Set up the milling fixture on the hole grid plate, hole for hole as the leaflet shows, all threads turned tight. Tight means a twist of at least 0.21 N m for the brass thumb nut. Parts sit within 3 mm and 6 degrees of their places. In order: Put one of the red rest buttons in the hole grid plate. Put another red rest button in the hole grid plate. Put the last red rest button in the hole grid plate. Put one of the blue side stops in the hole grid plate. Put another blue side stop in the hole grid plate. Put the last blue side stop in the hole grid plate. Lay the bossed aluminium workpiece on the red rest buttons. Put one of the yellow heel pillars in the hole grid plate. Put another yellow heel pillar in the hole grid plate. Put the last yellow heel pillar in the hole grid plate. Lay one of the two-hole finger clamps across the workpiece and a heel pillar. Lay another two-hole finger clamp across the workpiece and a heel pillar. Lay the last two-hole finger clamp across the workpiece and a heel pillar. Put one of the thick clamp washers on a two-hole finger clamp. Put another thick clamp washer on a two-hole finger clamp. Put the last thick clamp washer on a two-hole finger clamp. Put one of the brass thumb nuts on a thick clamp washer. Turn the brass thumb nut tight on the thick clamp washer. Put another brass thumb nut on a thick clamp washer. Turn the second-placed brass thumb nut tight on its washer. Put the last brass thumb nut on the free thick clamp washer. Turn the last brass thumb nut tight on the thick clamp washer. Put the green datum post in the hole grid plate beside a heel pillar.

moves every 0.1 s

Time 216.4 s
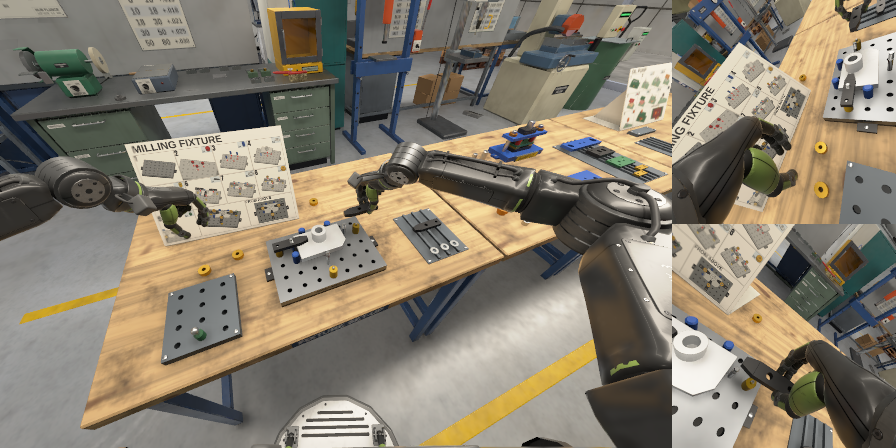C546 R521615373501600500464500593020t515530624i523565625m507565625r490542556l478541551e595560306 L417605347500600500459500409029t515475624i523431625m506431626r490460566l479461560e371549257 E499546

R467504487e480502510
R480510491500500501500
R492513495
R498512497
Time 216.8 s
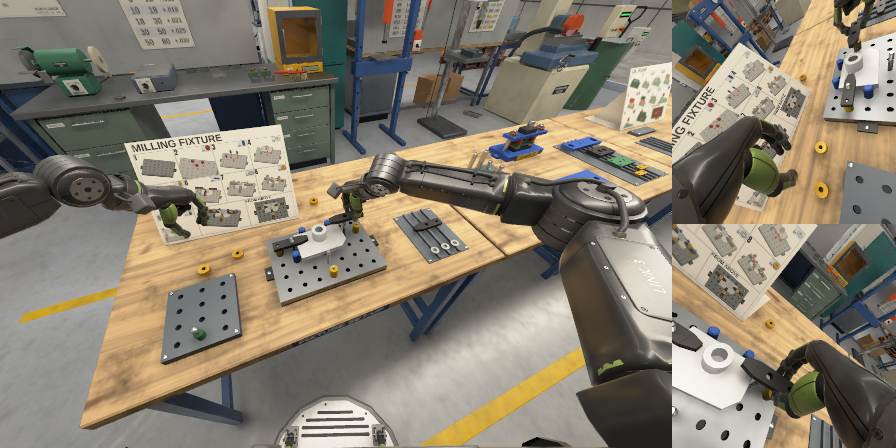C546 R513619370500600500464500593020t515530624i523565625m507565625r490542556l478541551e589561308 L417605347500600500459500409029t515475624i523431625m506431626r490460566l479461560e372549257 E499546

R501509499t501523492i499489497r500501500l500501500
R501504499
R501500499
hold
hold
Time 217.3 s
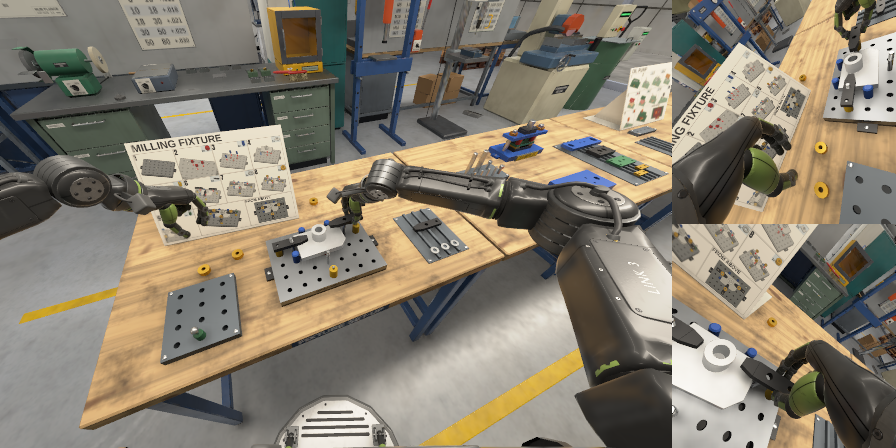C546 R513621370500600500464500593020t515530624i523565625m507565625r490543556l478542551e589563308 L417605347500600500459500409029t515475624i523431625m506431626r490460566l479461560e372549257 E499546

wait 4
R502498500
hold
R501498499
hold
hold
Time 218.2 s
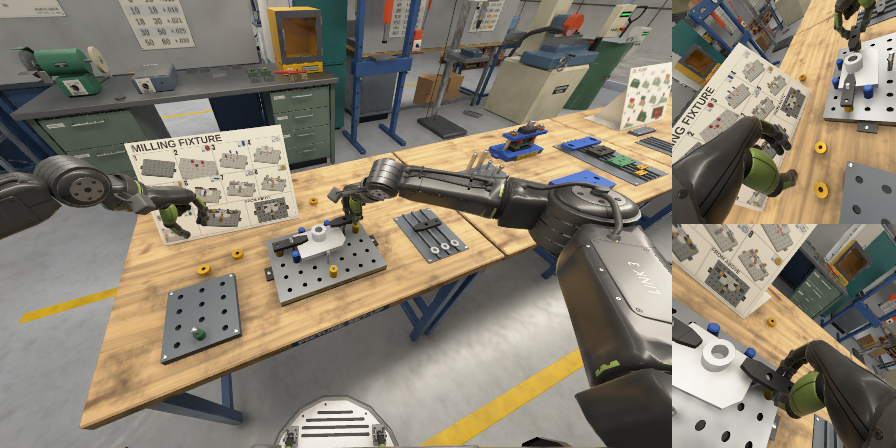C546 R513621370500600500464500593020t515530624i523565625m507565625r490543556l478542551e589563308 L417605347500600500459500409029t515475624i523431625m506431626r490460566l479461560e371549257 E499546

hold
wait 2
R501499499500499501500
R501500499499498503500
R502501499498499504500
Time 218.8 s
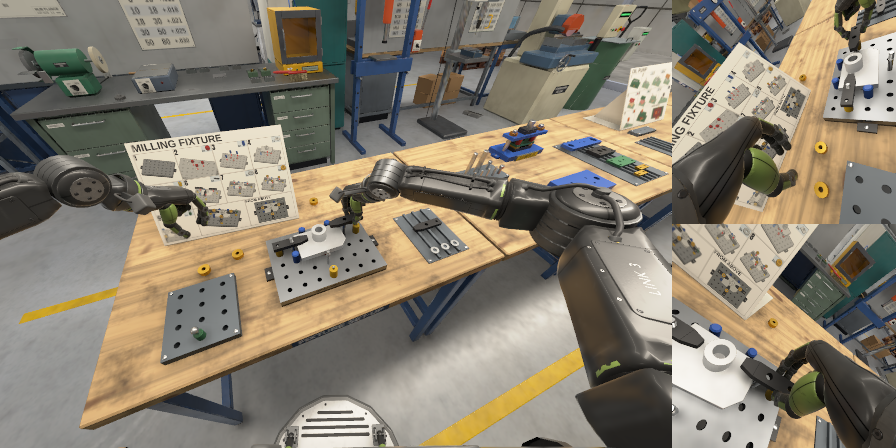C546 R513622370497600499462500593020t515530624i523565625m507565625r490543556l478542551e589563308 L417605347500600500459500409029t515475624i523431625m506431626r490460566l479461560e372549257 E499546

R502501499
R501502498
hold
R500501499
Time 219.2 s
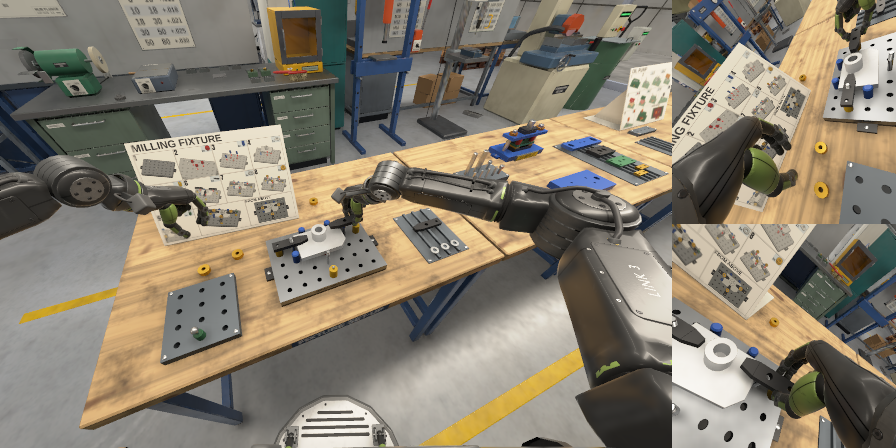C546 R513623370496600498462500593020t515530624i523565625m507565625r490543556l478542551e590564308 L417605347500600500459500409029t515475624i523431625m506431626r490460566l479461560e371549257 E499546

R501500499
R501501499
R501502499
R501503499
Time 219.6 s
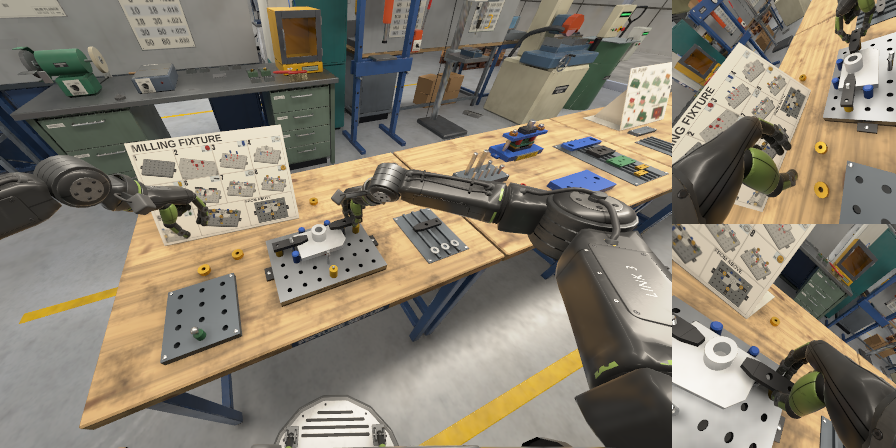C546 R513624370496600498462500593020t515530624i523565625m507565625r490543556l478542551e590565308 L417605347500600500459500409029t515475624i523431625m506431626r490460566l479461560e371549257 E499546

R501503499
R501503498
R501503498
R501503499
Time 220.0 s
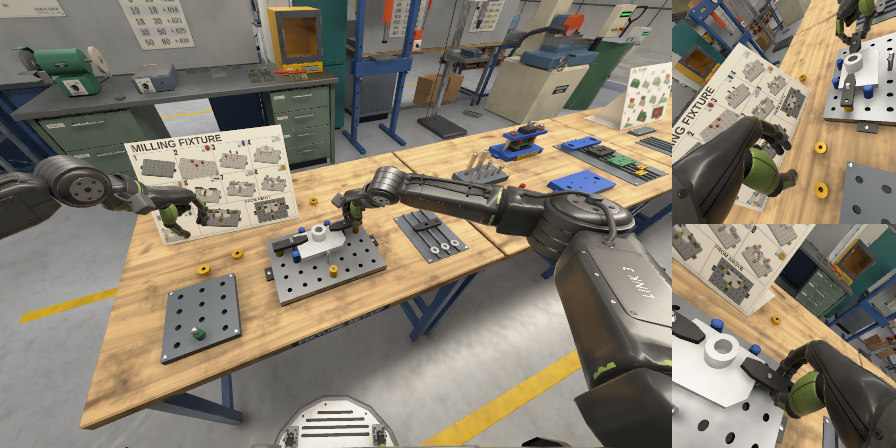C546 R513626370496600498462500593020t515530624i523565625m507565625r490543556l478542551e590566308 L417605347500600500459500409029t515475624i523431625m506431626r490460566l479461560e371549257 E499546

R501504499
R501503499
R502503499
hold
